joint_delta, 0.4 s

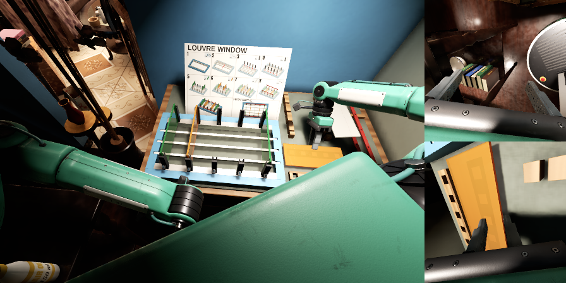R joints 40 77 -71 82 101 -88 -62, 363 -575 46, -49 27 -83, 73 -40 -56, 28. L joints 77 4 -120 123 -111 100 -97, 298 65 90, 16 46 -87, -66 -61 -44, 110. Torso joints 793. Base. Head -24 56. Camera 121 -32 713, 52 -22 -83, -40 -92 0

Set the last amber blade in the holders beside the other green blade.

R495506499511502506504499 B500500500 E500500
